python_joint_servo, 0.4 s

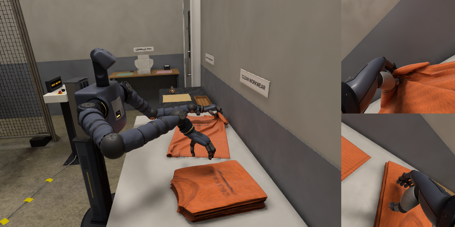R joints 83 50 -81 102 -123 72 -126, 612 -221 947, 0 0 -100, 100 1 0, 60, tips 15 9 124, 21 84 125, 4 84 125, -12 85 122, -28 87 109. L joints 27 34 -9 77 4 -23 31, 729 450 881, 68 14 -72, -70 -15 -70, 2, tips 15 -43 123, 21 -60 126, 4 -60 127, -13 -52 122, -28 -54 110. Torso joints 645. Base. Camera 635 -1105 1499, -17 92 -36, 99 16 -5
right.servo_j([1.443, 0.872, -1.408, 1.773, -2.154, 1.251, -2.191])
right.gripper.move(0.060)
right.move_thumb(0.015, 0.009, 0.124)
right.move_index(0.021, 0.084, 0.125)
right.move_middle(0.004, 0.084, 0.125)
right.move_ring(-0.012, 0.085, 0.122)
right.move_little(-0.028, 0.087, 0.109)
left.servo_j([0.465, 0.589, -0.149, 1.340, 0.064, -0.401, 0.538])
left.gripper.move(0.002)
left.move_thumb(0.015, -0.043, 0.123)
left.move_index(0.021, -0.060, 0.126)
left.move_middle(0.004, -0.060, 0.127)
left.move_ring(-0.013, -0.052, 0.122)
left.move_little(-0.028, -0.054, 0.110)
torso.move(0.645)
base.move(0.000, 0.000, 0.000)

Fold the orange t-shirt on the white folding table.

right.servo_j([1.443, 0.878, -1.407, 1.782, -2.155, 1.251, -2.188])
right.move_little(-0.027, 0.087, 0.110)
left.servo_j([0.446, 0.597, -0.137, 1.378, 0.060, -0.417, 0.541])
left.gripper.move(0.000)
left.move_thumb(0.019, -0.069, 0.111)
left.move_index(0.020, -0.041, 0.119)
left.move_middle(0.005, -0.049, 0.122)
left.move_ring(-0.013, -0.051, 0.121)
left.move_little(-0.028, -0.055, 0.109)
